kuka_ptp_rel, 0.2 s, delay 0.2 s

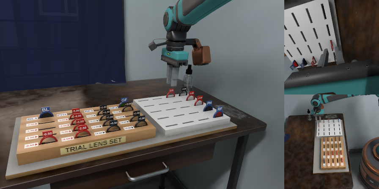R joints 9 12 98 0 70 80, 750 -113 94, 0 0 -100, 100 1 0, 22. Camera 68 317 338, 85 -39 -35, -40 -92 4

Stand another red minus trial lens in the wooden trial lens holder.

; hold
